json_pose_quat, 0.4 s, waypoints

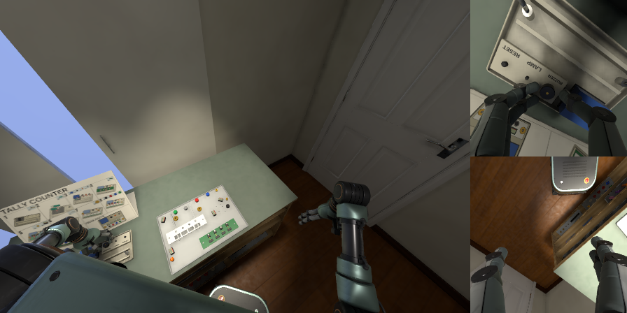R 452 -259 1014, 0 0 -100, 0 100 0, 126, tips 0 -75 146, 12 74 147, -12 74 147. L 196 691 820, 5 -2 -100, -95 32 -5, 31, tips 0 25 145, 12 -23 146, -12 -23 147. Base. Head 14 46. Camera 131 21 1664, 68 16 -72, 23 -97 0
{"right": {"position": [0.452, -0.259, 1.014], "rotation": [0.000, 0.000, -1.000, 0.000], "gripper": 0.126, "thumb": [0.000, -0.075, 0.146], "index": [0.012, 0.074, 0.147], "middle": [-0.012, 0.074, 0.147]}, "left": {"position": [0.196, 0.691, 0.820], "rotation": [0.014, -0.583, 0.812, -0.020], "gripper": 0.031, "thumb": [0.000, 0.025, 0.145], "index": [0.012, -0.023, 0.146], "middle": [-0.012, -0.023, 0.147]}, "base": [0.000, 0.000, 0.000], "head": [0.237, 0.801]}

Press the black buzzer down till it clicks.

{"left": {"position": [0.214, 0.684, 0.832], "rotation": [0.006, -0.583, 0.812, -0.012], "gripper": 0.030, "thumb": [0.000, 0.024, 0.146], "index": [0.012, -0.023, 0.147]}}
